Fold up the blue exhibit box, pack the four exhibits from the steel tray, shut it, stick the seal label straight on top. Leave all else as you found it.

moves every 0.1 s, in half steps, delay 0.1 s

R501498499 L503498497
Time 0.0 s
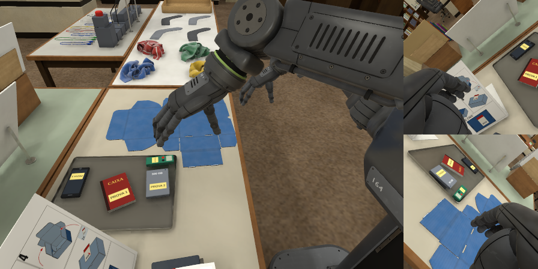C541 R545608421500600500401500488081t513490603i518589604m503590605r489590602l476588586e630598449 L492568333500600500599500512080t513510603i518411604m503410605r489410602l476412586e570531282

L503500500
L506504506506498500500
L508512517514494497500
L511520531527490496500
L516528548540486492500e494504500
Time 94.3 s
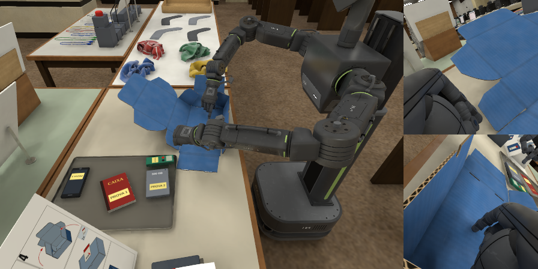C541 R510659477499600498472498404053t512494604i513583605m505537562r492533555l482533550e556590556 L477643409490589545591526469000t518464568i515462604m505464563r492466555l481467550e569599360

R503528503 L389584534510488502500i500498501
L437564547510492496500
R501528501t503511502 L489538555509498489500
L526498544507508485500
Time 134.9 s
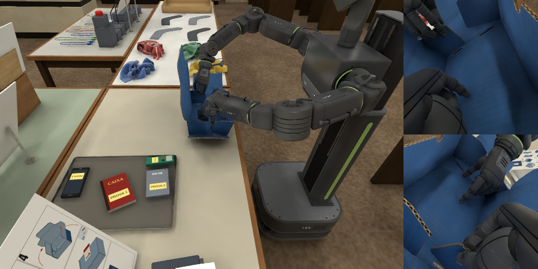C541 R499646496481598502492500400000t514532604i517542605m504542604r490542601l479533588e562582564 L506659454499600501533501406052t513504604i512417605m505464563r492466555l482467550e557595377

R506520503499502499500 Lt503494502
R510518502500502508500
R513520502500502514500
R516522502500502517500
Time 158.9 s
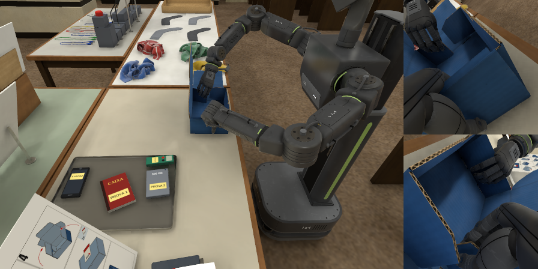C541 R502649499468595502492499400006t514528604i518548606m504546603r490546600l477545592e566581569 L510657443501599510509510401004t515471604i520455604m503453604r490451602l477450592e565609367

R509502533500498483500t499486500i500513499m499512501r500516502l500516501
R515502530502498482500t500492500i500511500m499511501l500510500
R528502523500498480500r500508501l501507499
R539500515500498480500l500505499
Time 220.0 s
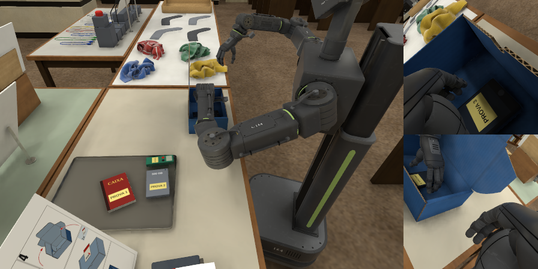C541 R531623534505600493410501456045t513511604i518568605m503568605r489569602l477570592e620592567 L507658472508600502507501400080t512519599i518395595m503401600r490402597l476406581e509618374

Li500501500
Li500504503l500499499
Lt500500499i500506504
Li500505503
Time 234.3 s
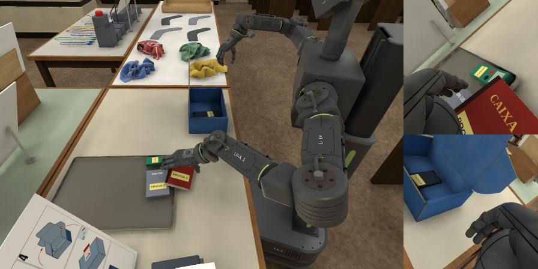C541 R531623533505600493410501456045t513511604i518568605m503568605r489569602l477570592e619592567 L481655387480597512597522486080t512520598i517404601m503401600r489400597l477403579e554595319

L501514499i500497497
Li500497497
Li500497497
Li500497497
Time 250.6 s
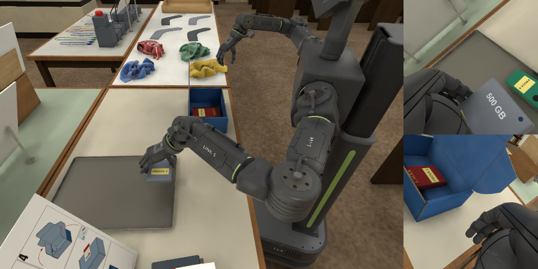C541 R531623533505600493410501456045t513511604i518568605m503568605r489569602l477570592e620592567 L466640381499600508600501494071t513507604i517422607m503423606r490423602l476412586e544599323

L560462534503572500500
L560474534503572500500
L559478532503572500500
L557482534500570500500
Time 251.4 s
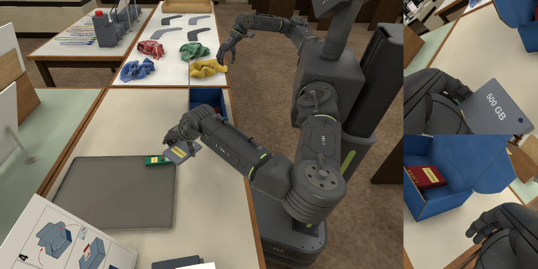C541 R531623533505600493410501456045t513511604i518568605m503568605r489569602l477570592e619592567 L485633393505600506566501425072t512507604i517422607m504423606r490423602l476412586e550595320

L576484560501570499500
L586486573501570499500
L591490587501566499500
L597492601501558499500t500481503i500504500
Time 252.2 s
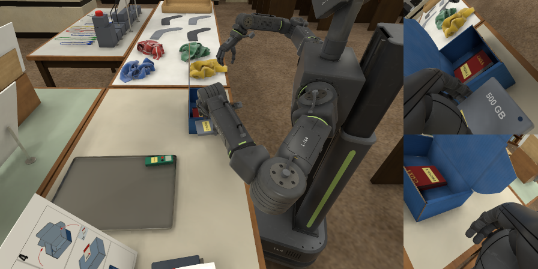C541 R531623533505600493410501456045t513511604i518568605m503568605r489569602l477570592e619592567 L510631424508600501510500401071t513506605i517422607m504423606r490423602l476412586e532603332

L502500658
L489500662
L482500664501502501500
L482500664
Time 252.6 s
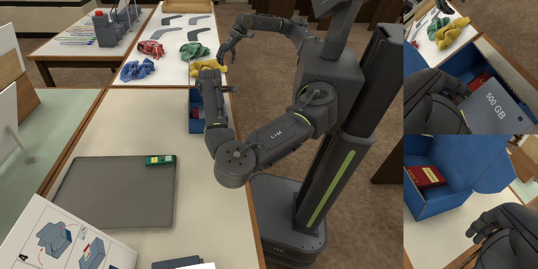C541 R531623534505600493410502456045t513511604i518568605m503568605r489569602l477570592e619592567 L509631449509600501506500400071t513506605i517422607m504423606r490423602l476412586e514609355

L481510651e447508644
L483530630e466510621
L487558593
L490586554
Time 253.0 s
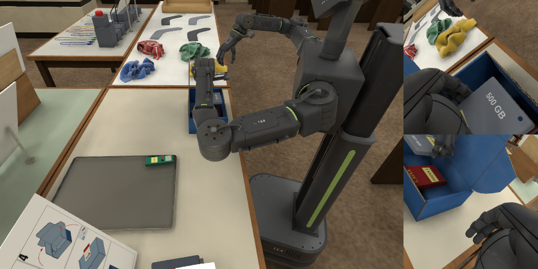C541 R531623534505600493410501456045t513511604i518568605m503568605r489569602l477570592e620592567 L506635471509600500505500400071t513506605i517422607m504423606r490423602l476412586e507610376

L497592523
L498580504
L501560499
L500542497501500501500
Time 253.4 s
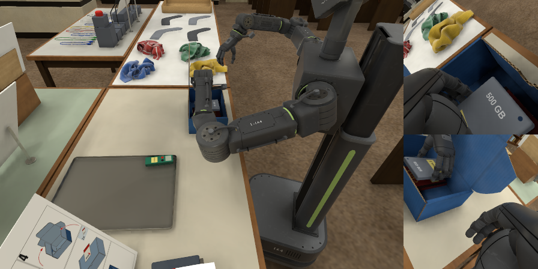C541 R531623534505600493410501456045t513511604i518568605m503568605r489569602l477570592e620592567 L505648474509600501505501400071t513506605i517422607m504423606r490423602l476412586e508617377

L500528497
L500516497
L501508499
L501504499
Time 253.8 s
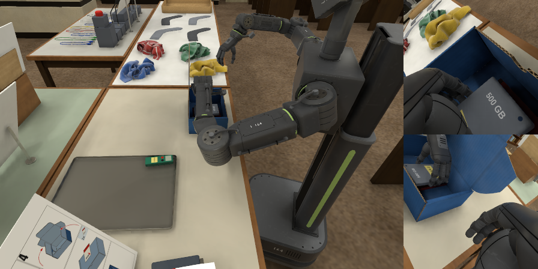C541 R531623534505600493410501456045t513511604i518568605m503568605r489569602l477570592e620592567 L505652474508600501505501400071t513506605i517422607m504423606r490423602l476412586e509619377

hold
hold
Lt498483503r500505500
hold
hold
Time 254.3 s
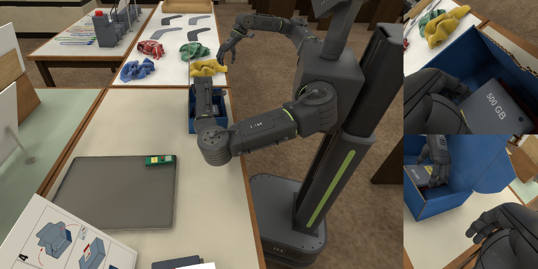C541 R531623534505600493410501456045t513511604i518568605m503568605r489569602l477570592e620592567 L505653474508600501505501400072t513507604i517422607m504423606r490423602l476412586e509619377

hold
L502498496
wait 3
L500500497t498487503i500503501m500508500r500503500
Lt499496501i500501500m500503500r500501500
Lt500501500i500499500m500499500r500499500l500499500
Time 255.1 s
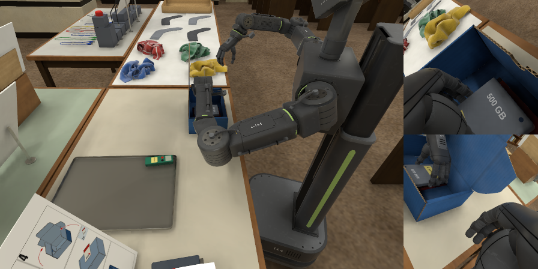C541 R531623534505600493410501456045t513511604i518568605m503568605r489569602l477570592e620592567 L505653474508600501505501400072t513508604i517422607m504423606r489423602l476412586e509619377

Lt500501500i500499500m500499500r500499500l500498499
Lt500501500i500498500m500498500r500498500
Lt500502499i500498500m500497500r500497500
Lt500503499i500497500r500497500l500498498
Lt500502499m500497500r500497500
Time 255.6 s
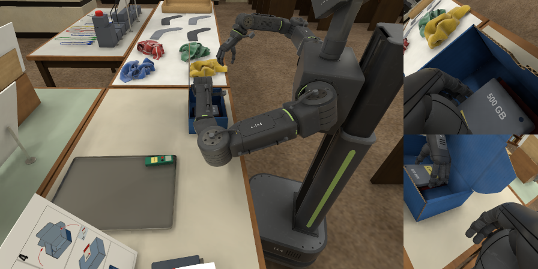C541 R531623534505600493410501456045t513511604i518568605m503568605r489569602l477570592e620592567 L505653474508600501505501400077t513510603i518419607m504420606r489420602l476411585e509619377

Li500496499m500493500r500493500l500501500
Lt500498501i500494499m500492500l500501501
Li500494498r500494500
Li500496499
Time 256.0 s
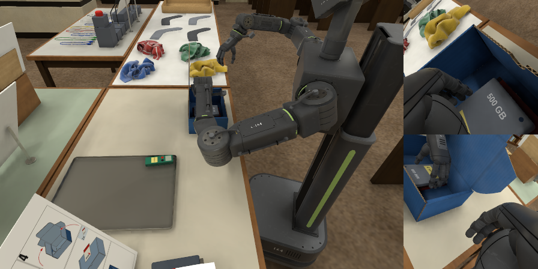C541 R531623534505600493410501456045t513511604i518568605m503568605r489569602l477570592e620592567 L505653474508600501505501400080t513511603i518416606m504413606r489413602l477413586e509619377

hold
Li500497499
hold
hold
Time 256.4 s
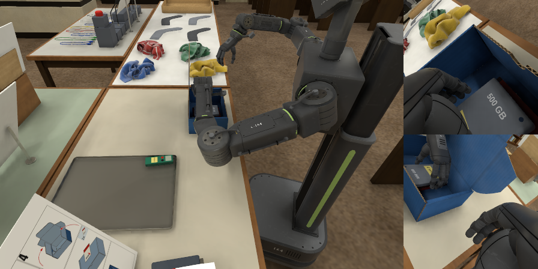C541 R531623534505600493410501456045t513511604i518568605m503568605r489569602l477570592e620592567 L505653474508600501505501400080t513510604i517413605m504411606r489411602l476412586e509619377

L503492497
L504456499
L506414494
L511388473
L514386445
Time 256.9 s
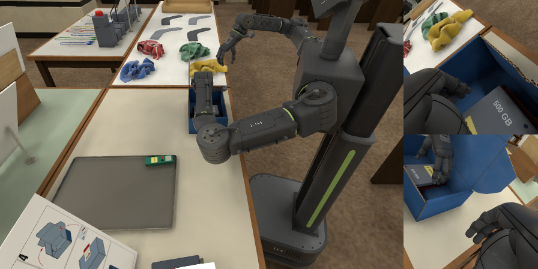C541 R531623534505600493410501456045t513511604i518568605m503568605r489569602l477570592e620592567 L506642473508600502505501400080t513509604i517414605m504411606r489411602l476412586e507615377

L518416400
L520450362e535470372
L521478336
L521490325499498499500
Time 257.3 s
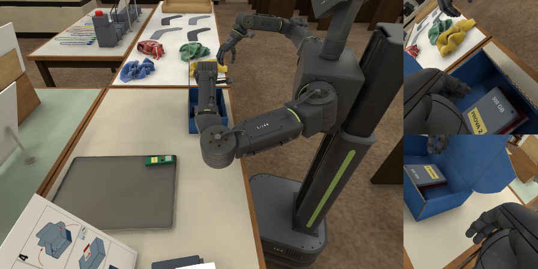C541 R531623534505600493410501456045t513511604i518568605m503568605r489569602l477570592e620592567 L508632455508600502506502400080t513509604i517414605m504411606r489411602l476412586e512609359

L518494322
L508496323499498499500
L484498330497496497500
L453500338497492497500
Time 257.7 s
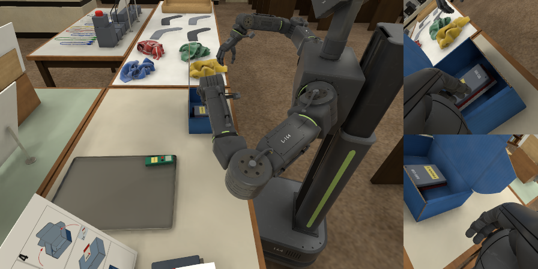C541 R531623533505600493410501456045t513511604i518568605m503568605r489569602l477570592e620592567 L510631427508600503507502400080t513509604i517414605m504411606r489411602l476412586e529604334

L419504354499490499500
L390506370499488499500
L367512395499490499500
L349516423497490500500
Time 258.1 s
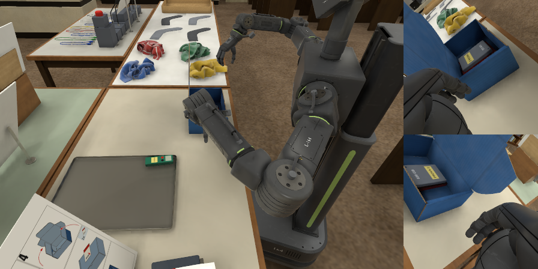C541 R531623533505600493410501456045t513511604i518568605m503568605r489569602l477570592e620592567 L495631406509600503513502401080t513509604i517414605m504411606r489411602l476412586e539601326

L338524455e429528556
L338532484499494501500e416528574
L360554498e420522576
L391570505e439522566
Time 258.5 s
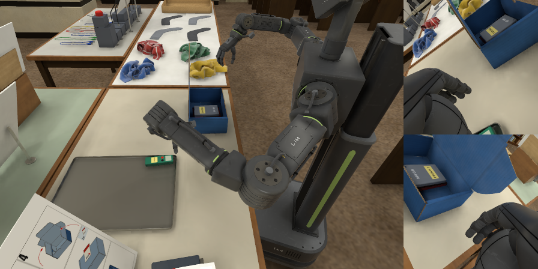C541 R531623533505600493410501456045t513511604i518568605m503568605r489569602l477570592e620592567 L469636400510599503516502401080t513509604i517414605m504411606r489411602l476412586e527605336

L433560503
L467538501
hold
hold
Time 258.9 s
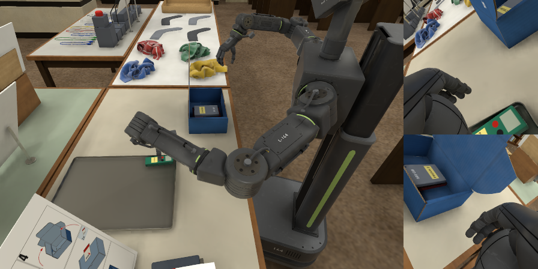C541 R531623533505600493410501456045t513511604i518568605m503568605r489569602l477570592e620592567 L461644401509600503516501401080t513509604i517414605m504411606r489411602l476412586e523607341

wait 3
L503498500
L501498501
hold
L501498501
hold
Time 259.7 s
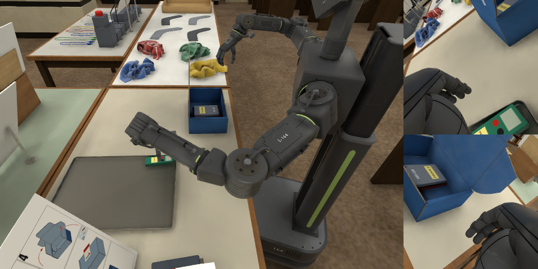C541 R531623533505600493410501456045t513511604i518568605m503568605r489569602l477570592e620592567 L460644401509600503516501401080t513509604i517414605m504411606r489411602l476412586e523607341

hold
L502516493t499496501i500504500m500505499r500506500l500504502
L500536489t499491501i500510500m500510499r500511500l500508504
L500548486t499490501i500510500m500511500r500512500
L502550487t500495500m500506500r500505500
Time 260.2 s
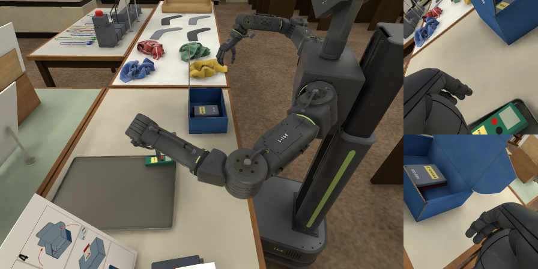C541 R531623533505600493410501456045t513511604i518568605m503568605r489569602l477570592e620592567 L460647400509600503517501401071t513504605i517421607m504418605r489419602l476418589e523609341

L502544490t500497499i500500499m500505500r500504500l501503501
L502536493t500497500i500501500m500504500l501504502
L503526494t500499500i501500500m500501500
L503518497t500493501i500504500m500502500l500502501
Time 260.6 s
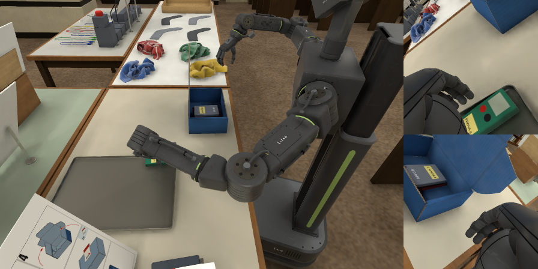C541 R531623533505600493410501456045t513511604i518568605m503568605r489569602l477570592e620592567 L460655398509600503516501401061t513498605i517425606m504425605r489425602l477423591e524611341

L503510494t500498500i500501500m500501500
L503504489t500495500i500502500m500502500
L503502486t500501500i500499500m499500500
L503502486t500501500
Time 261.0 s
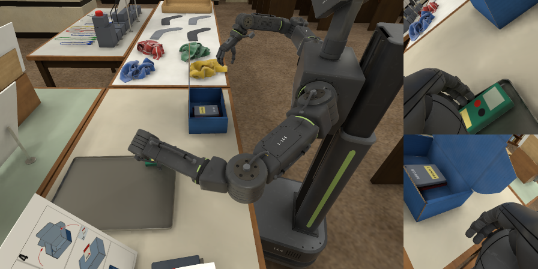C541 R531623533505600493410501456045t513511604i518568605m503568605r489569602l477570592e620592567 L461656397509600503516501401055t513494605i518426606m503426605r489425602l477424591e525611340

L503506489
L503506492
Lm501500500
L501502499
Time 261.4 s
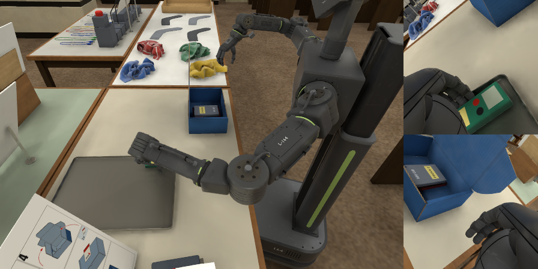C541 R531623533505600493410501456045t513511604i518568605m503568605r489569602l477570592e620592567 L461657396509600503516501401057t512496605i518426605m503425605r489425602l477424591e525611340

hold
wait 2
Lt500499500i500502500m500503500r500503500l500503500
Lt500497500i500504500m500505500r500505500l500505500
Li500504500r500505500l500505500
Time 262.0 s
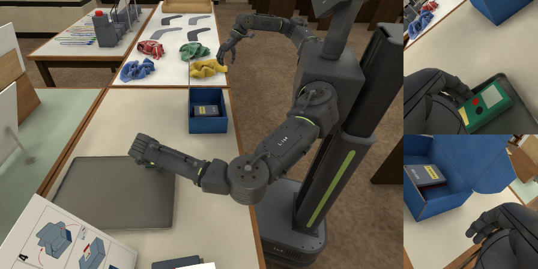C541 R531623533505600493410501456045t513511604i518568605m503568605r489569602l477570592e620592567 L461658396509600503516501401055t513495605i518427605m504427605r489427602l477427592e525611340

Lt500497500i500504500m500505500r500505500l500505500
Lt500497500i500505500m500505500r500505500l500506500
Lt500497500i500505500m500505500r500505500l500506500
Lt500497500i500505500m500505500r500505500l500506500
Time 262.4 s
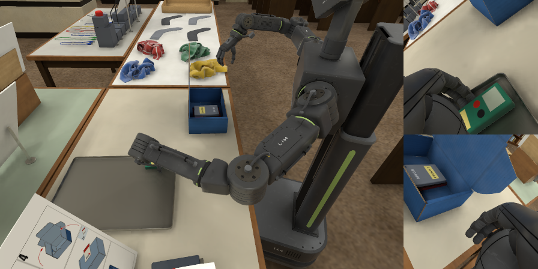C541 R531623533505600493410501456045t513511604i518568605m503568605r489569602l477570592e620592567 L461658396509600503516501401047t513492605i518432605m504432605r489432602l477433592e525611340

Lt500496500i500505500m500505500r500505500l500506500
Lt500496500i500505500m500505500r500505500l500506500
Lt500496500i500505500m500505500r500505500l500505500
Lt500495500i500506500m500505500r500505500l500505500
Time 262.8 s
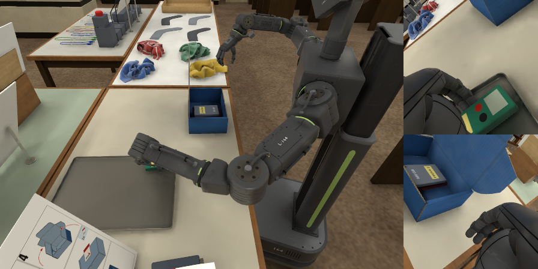C541 R531623533505600493410501456045t513511604i518568605m503568605r489569602l477570592e620592567 L461658396509600503516501401037t513488605i518438606m504438605r490438602l477440592e525611340

Lt500495500i500506500m500505500r500505500l500505500
Lt500499500i500501500m499500500r500506500l500503500
Lt500490498i500504499m500501499r500501500l500501500
Lt501481496i500507498m500503499r500502499
